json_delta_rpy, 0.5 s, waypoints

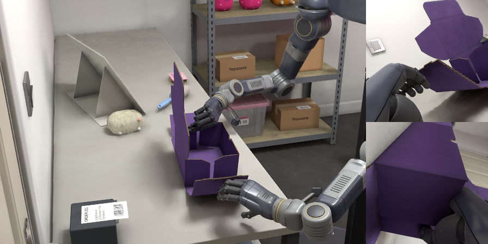R 584 -105 80, 93 -1 -37, 8 98 18, 0, tips 15 40 124, 17 51 124, 7 45 63, -10 43 56, -22 42 51. L 603 315 59, 34 -68 -65, -46 49 -74, 63, tips 15 -8 124, 21 -86 125, 4 -86 125, -13 -87 122, -27 -88 109. Base. Camera 1058 1324 792, -27 -87 -41, -95 31 -3

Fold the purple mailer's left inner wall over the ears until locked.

{"right": {"position": {"x": 0.9, "y": 1.7, "z": -5.6}, "rotation": {"roll": -0.6, "pitch": -1.3, "yaw": 0.3}, "thumb": {"thumb_x": 10.3, "thumb_y": 30.4, "thumb_z": -15.3}, "index": {"index_x": 6.9, "index_y": -30.1, "index_z": -18.2}, "middle": {"middle_x": 0.0, "middle_y": 0.0, "middle_z": -0.1}, "ring": {"ring_x": -0.1, "ring_y": 0.3, "ring_z": -0.1}, "little": {"little_x": 0.4, "little_y": 0.0, "little_z": 0.0}}, "left": {"position": {"x": -9.2, "y": -91.7, "z": 20.0}, "rotation": {"roll": 0.0, "pitch": -7.1, "yaw": -14.8}, "grip": 0.66, "thumb": {"thumb_x": 0.3, "thumb_y": -0.5, "thumb_z": 0.0}, "index": {"index_x": -0.6, "index_y": -0.4, "index_z": 0.0}, "middle": {"middle_x": 0.0, "middle_y": -0.2, "middle_z": 0.0}, "ring": {"ring_x": 0.0, "ring_y": -0.2, "ring_z": 0.0}, "little": {"little_x": 0.1, "little_y": -0.1, "little_z": 0.0}}, "base": {"forward": 0.0, "left": -0.1, "turn_left": 0.0}}
